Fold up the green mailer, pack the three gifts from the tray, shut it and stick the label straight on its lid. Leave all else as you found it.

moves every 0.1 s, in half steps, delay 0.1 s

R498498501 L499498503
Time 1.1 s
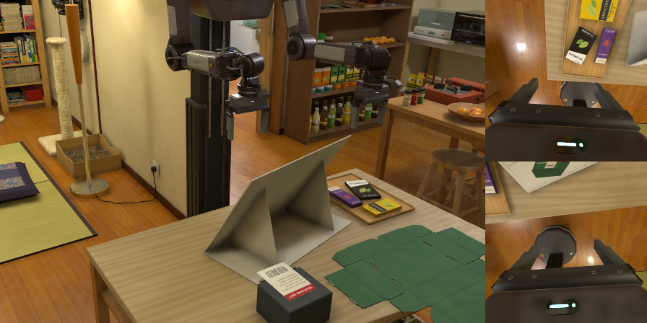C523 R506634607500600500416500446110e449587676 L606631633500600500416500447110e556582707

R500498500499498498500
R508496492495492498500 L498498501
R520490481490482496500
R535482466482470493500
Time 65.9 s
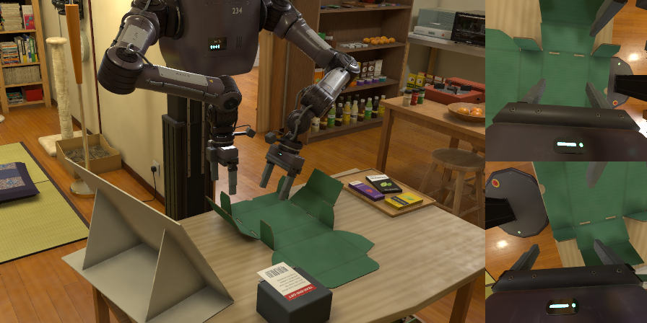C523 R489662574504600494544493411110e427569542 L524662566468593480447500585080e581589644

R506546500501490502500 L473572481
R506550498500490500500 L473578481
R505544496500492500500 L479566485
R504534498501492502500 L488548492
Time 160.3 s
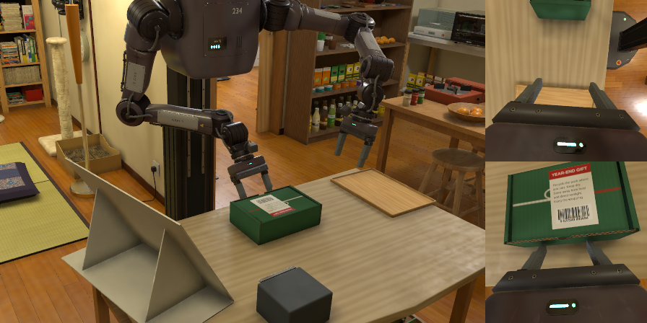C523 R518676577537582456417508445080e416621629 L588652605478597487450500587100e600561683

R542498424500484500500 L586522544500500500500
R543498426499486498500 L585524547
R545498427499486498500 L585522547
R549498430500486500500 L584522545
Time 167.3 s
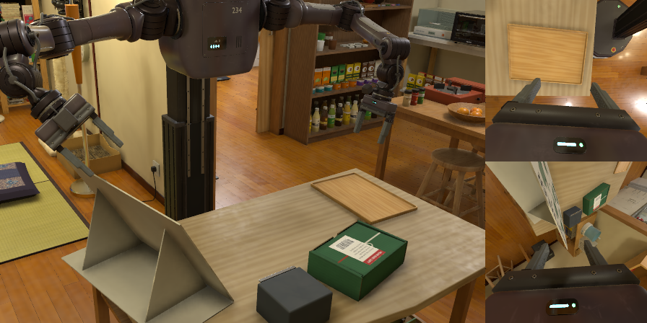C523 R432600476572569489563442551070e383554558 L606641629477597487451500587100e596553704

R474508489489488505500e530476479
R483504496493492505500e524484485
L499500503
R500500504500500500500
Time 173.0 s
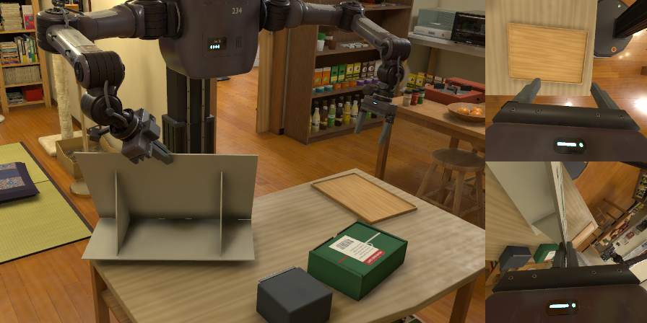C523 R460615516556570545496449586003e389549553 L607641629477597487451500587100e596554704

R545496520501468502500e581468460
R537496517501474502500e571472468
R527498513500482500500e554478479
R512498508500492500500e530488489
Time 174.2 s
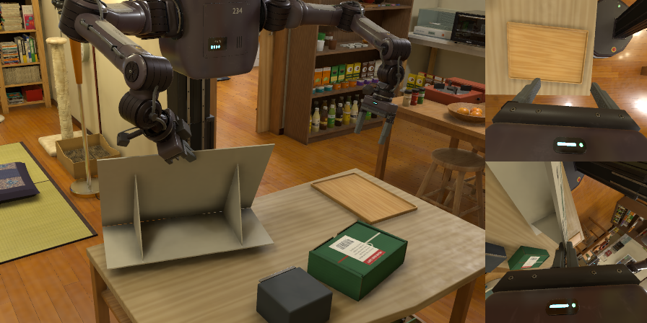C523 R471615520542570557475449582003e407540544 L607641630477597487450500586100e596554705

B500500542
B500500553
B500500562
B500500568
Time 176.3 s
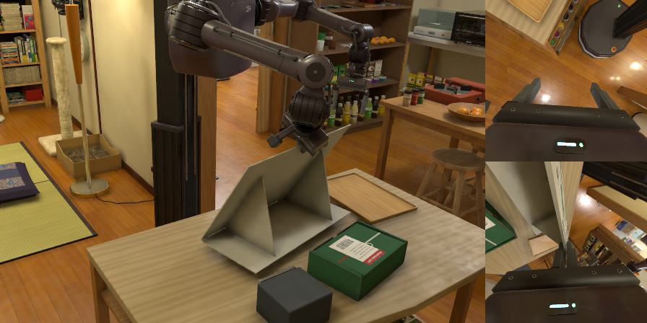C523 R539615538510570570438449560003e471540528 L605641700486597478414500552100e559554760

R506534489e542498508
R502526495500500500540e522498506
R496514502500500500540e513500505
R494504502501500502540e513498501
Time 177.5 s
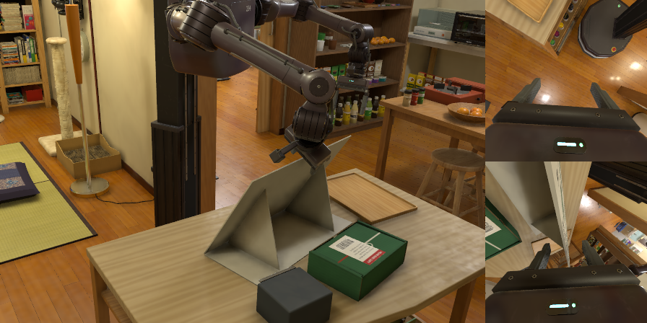C523 R540623535509570571437449559070e477540529 L605641700486597478414500552100e559553760

hold
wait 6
R494474492501504487500
R491450480500510474500
R485440476502512469500
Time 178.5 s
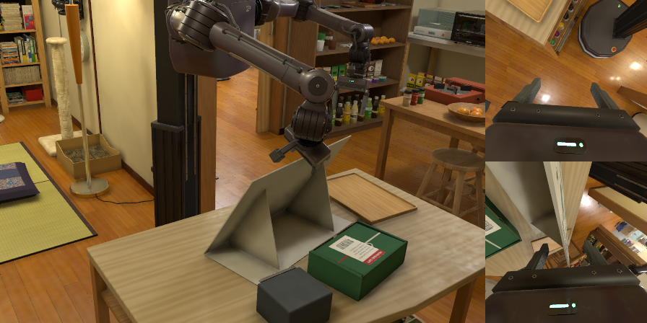C523 R540621535512570571436451559070e473540529 L605642700486597478414500552100e559553760

R482440477502510469500
R475436476495506474500
R468430475490504476500
R458426477489502479500
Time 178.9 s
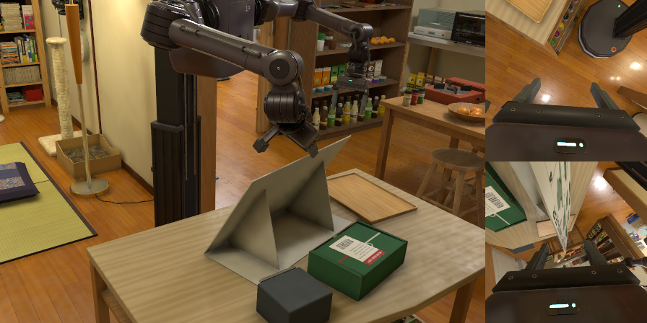C523 R536607529533566568431467565070e453540528 L604641700487597478414500552100e559553760

R451428477488500481500
R460444482489500485500
R471460488494500490500
R478468490494500492500
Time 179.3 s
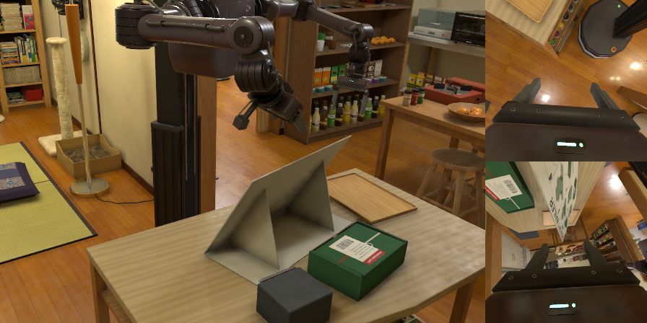C523 R527593524544566561429484568070e439542530 L605641700486597478414500552100e559553760

R483470490494500492500
R484474494497500493500
R486482497498500494500
R491492499
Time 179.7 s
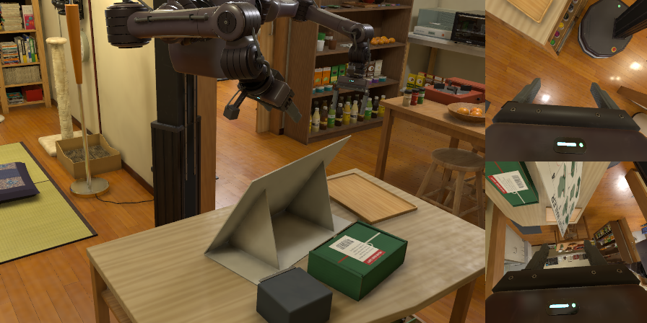C523 R523586521548565559428491569070e434541532 L605641700486597478414500552100e559554760

hold
hold
hold
hold
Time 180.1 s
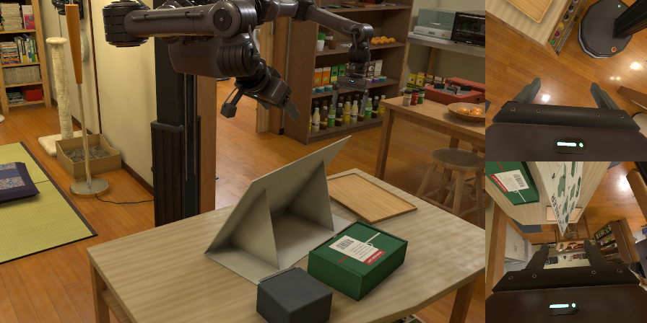C523 R522586521549565558428492569070e433541532 L605641700486597478414500552100e559554760

hold
hold
hold
hold
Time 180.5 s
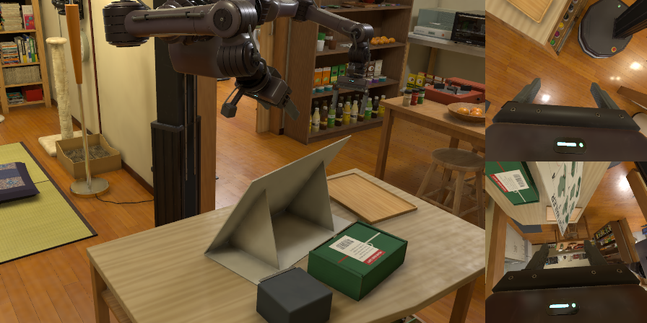C523 R522586521549565558428492569070e433541532 L605641700486597478414500552100e559554760

hold
hold
hold
hold
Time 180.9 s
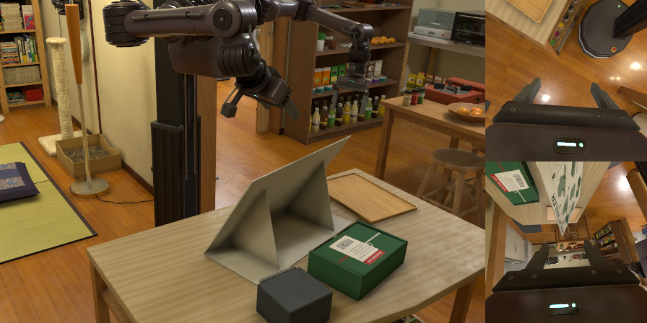C523 R522586521549565558428492569070e433541532 L605641700486597478414500552100e559554760

done
